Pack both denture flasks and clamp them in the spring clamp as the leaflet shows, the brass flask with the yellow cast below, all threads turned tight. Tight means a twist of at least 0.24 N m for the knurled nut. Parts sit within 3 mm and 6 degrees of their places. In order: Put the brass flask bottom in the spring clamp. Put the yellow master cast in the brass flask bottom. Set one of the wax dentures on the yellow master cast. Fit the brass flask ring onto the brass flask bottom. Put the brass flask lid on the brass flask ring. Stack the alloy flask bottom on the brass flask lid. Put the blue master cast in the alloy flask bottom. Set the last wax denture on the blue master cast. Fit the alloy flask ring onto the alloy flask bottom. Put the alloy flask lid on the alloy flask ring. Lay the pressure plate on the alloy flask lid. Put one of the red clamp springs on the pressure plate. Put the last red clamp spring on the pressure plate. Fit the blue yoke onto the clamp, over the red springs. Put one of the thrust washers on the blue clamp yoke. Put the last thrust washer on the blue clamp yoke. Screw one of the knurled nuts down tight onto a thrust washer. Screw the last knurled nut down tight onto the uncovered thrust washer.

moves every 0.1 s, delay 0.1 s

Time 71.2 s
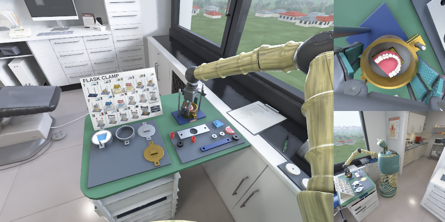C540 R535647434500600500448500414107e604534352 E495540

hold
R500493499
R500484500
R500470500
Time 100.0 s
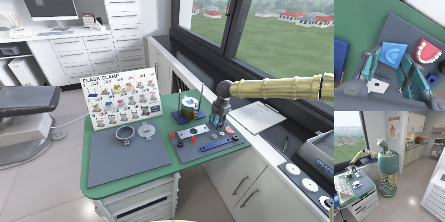C540 R573652408500600500550500413045e647549327 E495540

R497474502500510500500e500491497
R495469503499520500500e498489498
R493470505499529500500e495485500
R491474506500535500500e492486503
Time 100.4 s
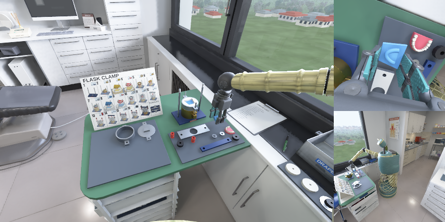C540 R571641410499600500523500403045e646544326 E495540

R490477507500537499500e490486505
R489479508500536499500e489486506
R488479509500536500500e488485506
R488480508500536500500e488486506
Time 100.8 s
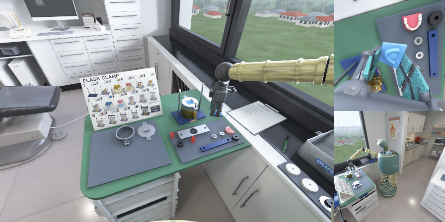C540 R566631413500600500468500405045e642537328 E495540

R487481509500537500500e487486506
R487481510500537500500e486485506
R486482510500537500500e484484507
R486482510500536500500e484485507
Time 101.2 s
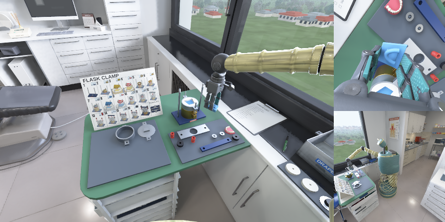C540 R561623418500600500422499438045e635531331 E495540

R484482511500537500500e482484507
R485484511500537500500e481484507
R484486511500536500500e480485508
R483486512501536500500e479485508
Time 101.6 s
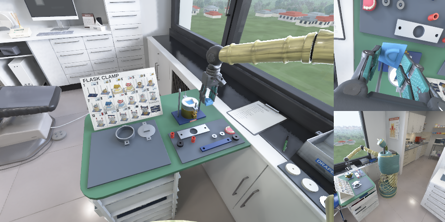C540 R554616423499600500401499490045e627524334 E495540

R483487513500537500500e478486508
R483489513500537500500e476487509
R481493514500537500500e474488510
R480496514501536500500e473489511
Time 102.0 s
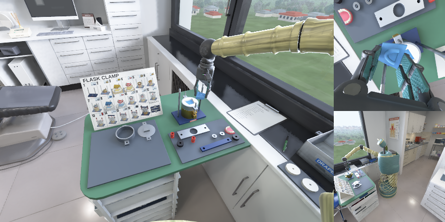C540 R546611429499600500411499546045e616518338 E495540

R482503513501536500500e474492511
R484510511500536500500e476496511
R488521508500533500500e479500511
R492527506500528500500e483503510
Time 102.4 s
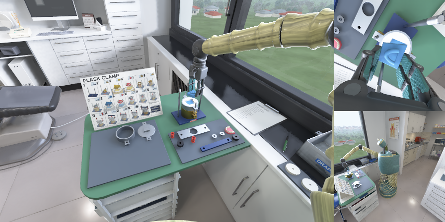C540 R539616434500600500447500585045e605516343 E495540

R496524503501516500500e491506508
R499517500501505500500
R500509499
R500502499500500500500
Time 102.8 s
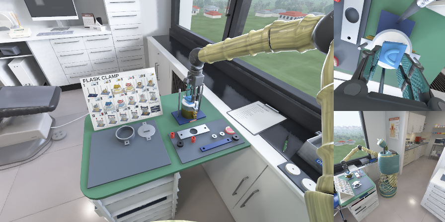C540 R538625435500600501460499592045e602518346 E495540

hold
R499499500
hold
R499500500500501500500
R499501500
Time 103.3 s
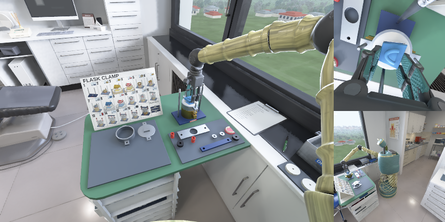C540 R538625435500600500461500592045e602518346 E495540

R500502499
R500504499
R500504500
R499504500
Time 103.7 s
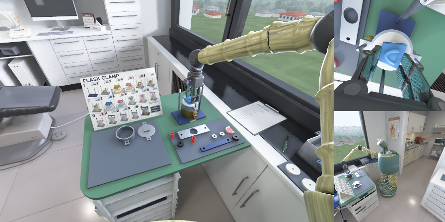C540 R538626435500600500461500592045e602519346 E495540

R499504500
R500504499
R500503500
R500502500
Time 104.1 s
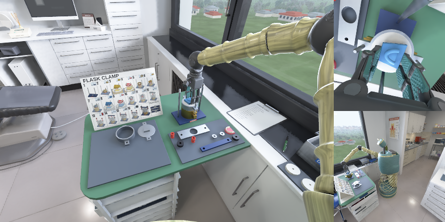C540 R538628435500600500461500592045e602519347 E495540

hold
R499500499
hold
hold
hold
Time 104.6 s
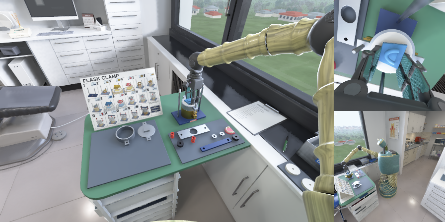C540 R538629435500600500461500592045e602520347 E495540

R499500500500500500511
hold
hold
R500499500
hold
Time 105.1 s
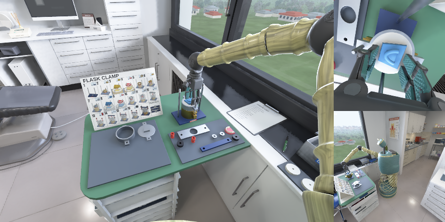C540 R538629435500600500461500592056e601520347 E495540

hold
hold
R500494499
R500486499e503496496
R500473500e505492493
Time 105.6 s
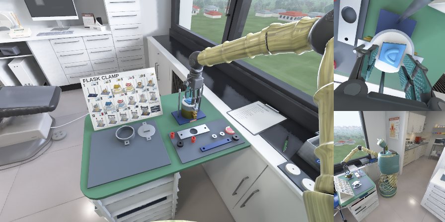C540 R538626435500600500461500592056e602518346 E495540

R501464499500499500500e505487490
R506463495500493500500e510486487
R513471490500486500500e518490485
R524484484500480500500e529496483
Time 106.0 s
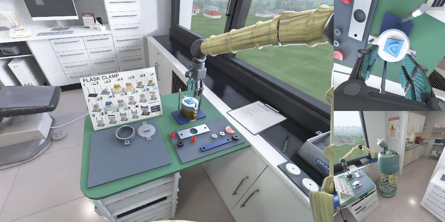C540 R541611433500600501451499587056e608513341 E495540

R533497478499475500500e538504481
R537508475499471500500e541510480
R538517474500469500500e542515479
R537522475500468499500e540518480
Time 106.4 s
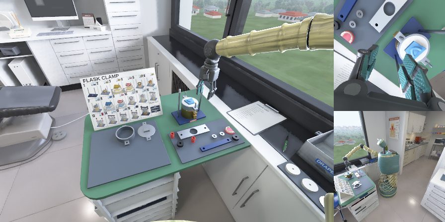C540 R557614422499600501419499559056e625517331 E495540

R536525475499468499500e538521481
R535527476499468500500e536522481
R534529476500468500500e534523480
R533530477500469499500e532523480
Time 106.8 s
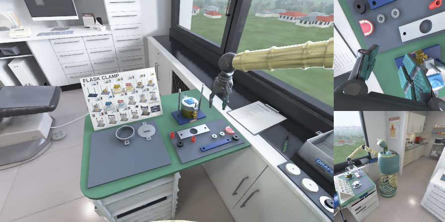C540 R573626411499600501401499513056e642526322 E495540

R531530478500470499500e529523481
R527529481500474500500e524521483
R523526484500480500500e519518485
R516519489500489499500e512511490
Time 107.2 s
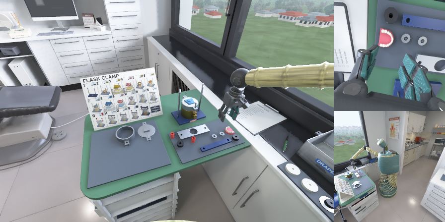C540 R586640402499600501404499471056e653536314 E495540

R508512493500496499500e506507496
R503506497
R500501499499500500500
hold
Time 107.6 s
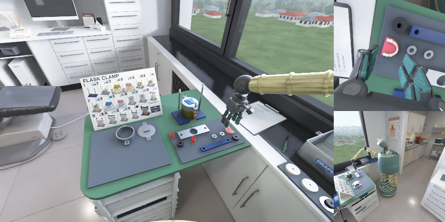C540 R588643401500600500405500470056e655538313 E495540

R499499500500500500500
R500501500500500500494
R500506500
R499513500
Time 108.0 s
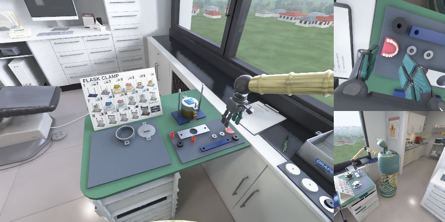C540 R588644401499600500405500469050e655538314 E495540

R499522500
R499527499
R499522499e499509505
R500512500
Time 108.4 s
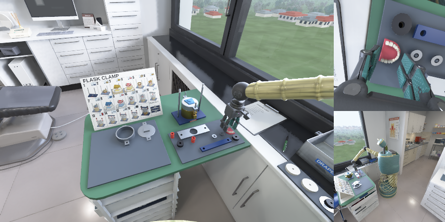C540 R588654401500600500405500469050e653541317 E495540

R500504500
R499500500501500500500
hold
hold
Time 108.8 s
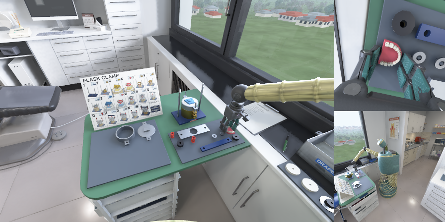C540 R588655401500600501405500470050e653542317 E495540

R500500500500500500489
hold
hold
hold
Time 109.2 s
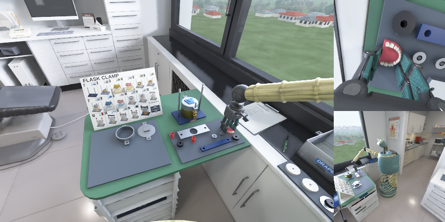C540 R588655401500600501405500470042e653542317 E495540

hold
R499499499500500500496
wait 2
R500493500
R500485500
R498474501500499500500
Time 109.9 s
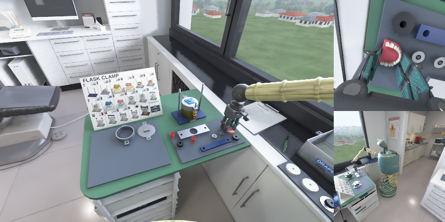C540 R588652401499600501405500470042e654540316 E495540

R494464503500495500500e501489494
R485459507500485499500e495488501
R476459512500474499500e487486509
R468463518499468499500e480486517
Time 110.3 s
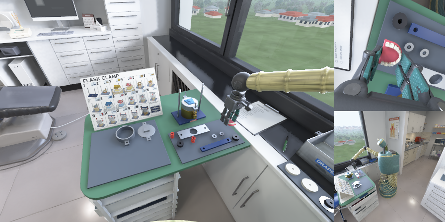C540 R582635404500600501414500449042e651535316 E495540

R464467520499466500500e477487521
R462472520500466500500e475489523
R461474521501465500500e473490523
R459477522501465500500e471494525
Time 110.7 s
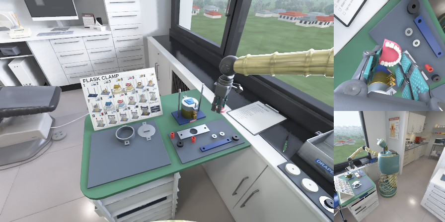C540 R563621415500600500458500409042e640530326 E495540

R458479523500465500500e469496526
R457483523500466500500e467497526
R457487523500466500500e466499526
R457493523501467500500e466503526
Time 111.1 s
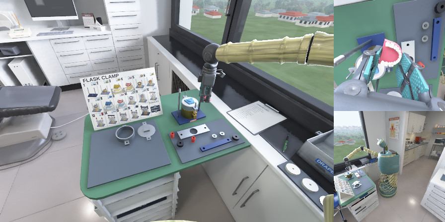C540 R544614425500600500510500401042e625529338 E495540

R460501522501470500500e468508525
R470512517501478500500e475511520
R481520511501487500500e484512514
R491520505501494501500
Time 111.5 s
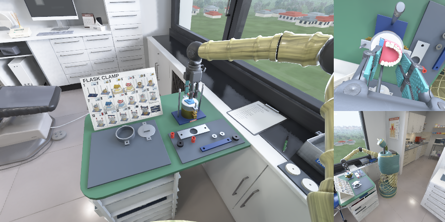C540 R532620432500600500539500408042e613533347 E495540

R498515501
R500508499
R500502499
hold
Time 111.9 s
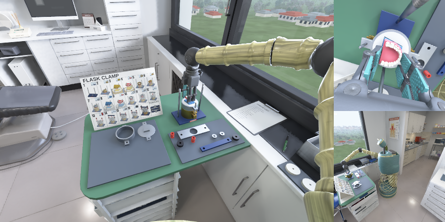C540 R532623432499600501539501408042e613535348 E495540

hold
R500500500
R500501499
R499503499
R499504499
R499504500
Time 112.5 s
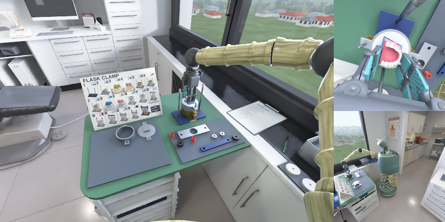C540 R532624432499600500539501408042e613535348 E495540

R500505500
R500505500
R499504500
R499502500
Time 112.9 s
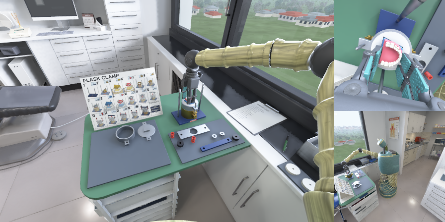C540 R532626432499600500539501408042e613536349 E495540

R500502499
hold
hold
R499500500
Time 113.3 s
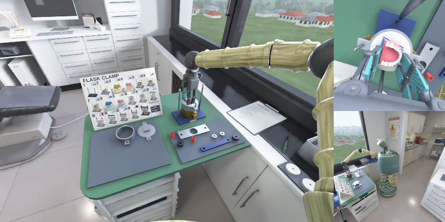C540 R532627432499600500539501408042e613536349 E495540

hold
hold
R500500500500500500526
hold
hold
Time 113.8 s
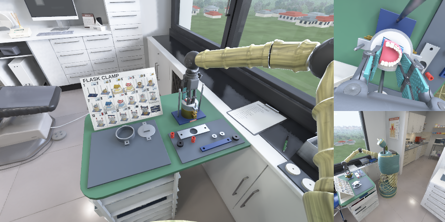C540 R532627432499600500539501408068e613536349 E495540

hold
hold
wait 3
R500492500
R500484500e501495498
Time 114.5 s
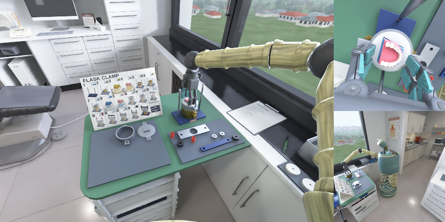C540 R532627432499600500539501408068e613535349 E495540

R499476499e501493497
R497472498e500489496
R489478495500501499500e495489498
R477487490500502499500
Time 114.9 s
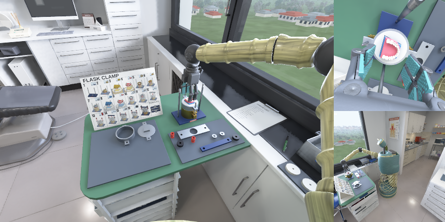C540 R531616431499600501539501408068e612531347 E495540

R464496484500506500500
R455502479500510500500e478491507
R452507476500515500500e474493509
R453510478499518500500e472493509
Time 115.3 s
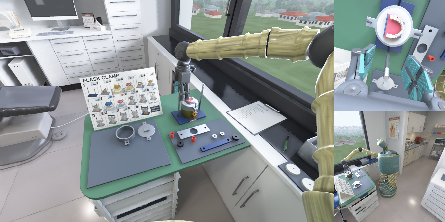C540 R515615424500600501527501404068e603527350 E495540

R454511479499519500500e470493509
R454512478500519501500e469494509
R455513478500518501500e468494508
R455513478500519500500e465495508
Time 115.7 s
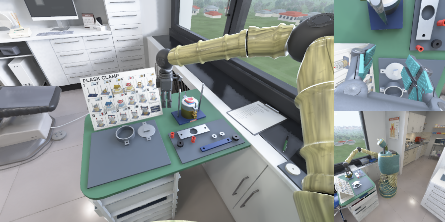C540 R494621414500600500498500400068e588524354 E495540

R455514479500519500500
R454515478500519501500
R454514479500519501500e461498506
R456515479500519500500e461500505
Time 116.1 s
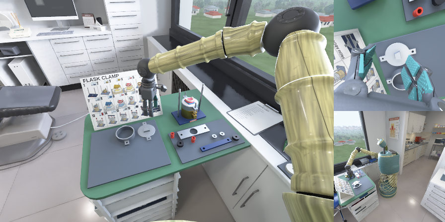C540 R474627405500600500469500405068e571522357 E495540

R456517479500518500500e458500504
R455517478500516501500e457501503
R457517480500512501500e460504502
R462517482500508501500e464506502
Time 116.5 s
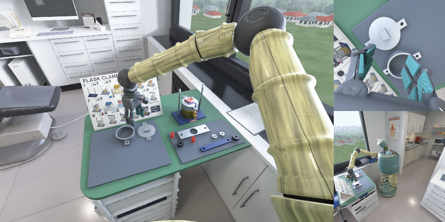C540 R454635395500600500445500416068e552523358 E495540

R472513487e474506501
R483509492500501500500e485505501
hold
R499501499
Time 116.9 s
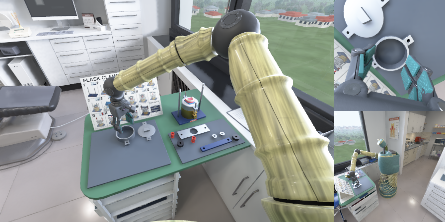C540 R443640390501600500441500419068e543525359 E495540

R500500500
hold
R500501500500500501540
R500504500500500501540
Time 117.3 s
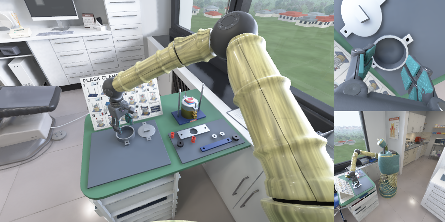C540 R443641391500600500441500419073e544525359 E495540

R500508500500500500540
R499511500500500500530
R499513500
R500514500
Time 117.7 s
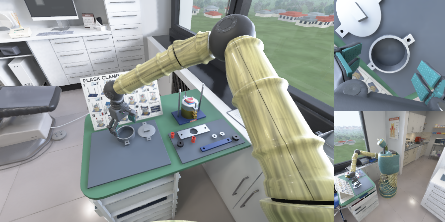C540 R443645390500600500441500419111e542527360 E495540

R500513500
R500513500e497509503
R499513500e497509503
R500514500e497508503
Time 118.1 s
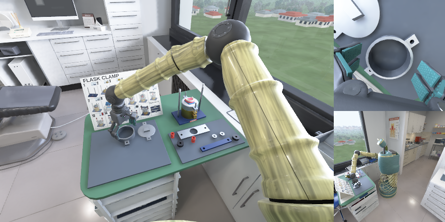C540 R443651391500600500441500419111e541531361 E495540

R500513500e497506502
R500511499e497506502
R500508499e498504501
R500504500e499503501
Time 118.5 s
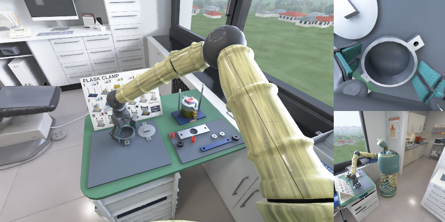C540 R443656390500600500441500419111e540534362 E495540

Re500503501
hold
hold
R500500499500500500460
R500500499500500500460
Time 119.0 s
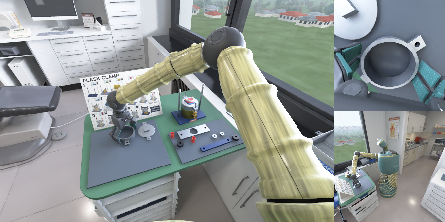C540 R443656391500600500441500419111e540534362 E495540

R500500500500500500460
R500500500500500500460
R500500500500500500490
R500500500500500500490
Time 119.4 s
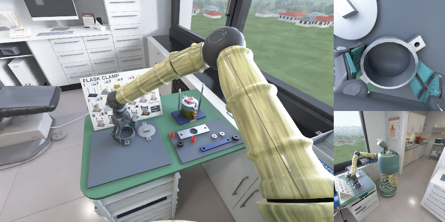C540 R443656391500600500441500419098e540534362 E495540

R500500500500500500490
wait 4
R500494500
R501485500
R506473503
R514463506e519480494
